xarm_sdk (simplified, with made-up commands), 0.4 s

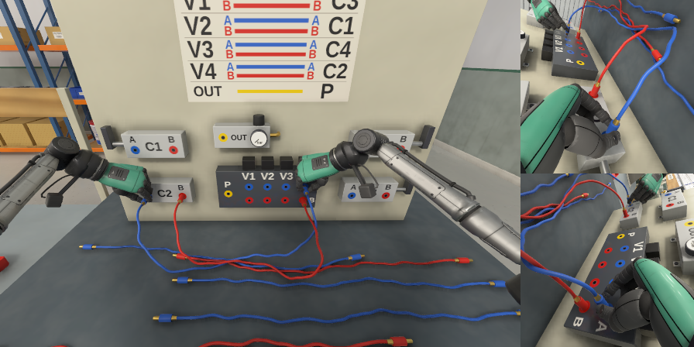R 672 -130 171, 53 -1 -85, 2 100 0, 1, tips 16 36 123, 16 58 126, 6 45 63, -10 43 56, -22 42 50. L 672 339 138, 51 -2 -86, 4 100 0, 2, tips 18 -34 124, 16 -58 127, 7 -45 63, -10 -43 55, -22 -42 50. Base. Head 0 22. Camera 138 0 501, 89 0 -46, 0 -100 0
right.set_servo_cartesian([672.1, -129.7, 171.3, 179.7, 32.1, 178.5])
right.set_gripper_position(6)
right.move_thumb(15.6, 35.6, 123.5)
right.move_index(15.8, 57.5, 126.0)
right.move_middle(6.3, 45.1, 62.7)
right.move_ring(-10.2, 43.3, 55.8)
right.move_little(-22.0, 42.4, 50.3)
left.set_servo_cartesian([672.0, 339.3, 137.7, 180.0, 30.5, 177.8])
left.set_gripper_position(19)
left.move_thumb(18.1, -34.2, 124.2)
left.move_index(15.7, -57.8, 126.7)
left.move_middle(6.9, -44.9, 62.7)
left.move_ring(-10.1, -43.2, 55.2)
left.move_little(-22.1, -42.1, 50.2)
base.move(0.0, 0.0, 0.0)
head.move(0.1, 22.0)

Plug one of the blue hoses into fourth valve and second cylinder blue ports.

right.set_servo_cartesian([672.8, -130.0, 171.3, 179.7, 32.1, 178.4])
right.set_gripper_position(1)
right.move_thumb(20.7, 70.6, 105.5)
right.move_index(23.8, 21.2, 105.9)
right.move_middle(6.2, 45.1, 62.9)
right.move_ring(-10.3, 43.3, 55.9)
right.move_little(-21.5, 42.4, 50.2)
left.set_servo_cartesian([674.2, 340.2, 137.2, 180.0, 30.5, 177.9])
left.set_gripper_position(0)
left.move_thumb(21.2, -64.7, 110.0)
left.move_index(22.6, -25.1, 110.8)
left.move_middle(6.9, -44.8, 62.8)
left.move_ring(-10.2, -43.3, 55.1)
left.move_little(-22.4, -42.1, 50.0)
base.move(0.1, 0.0, 0.0)
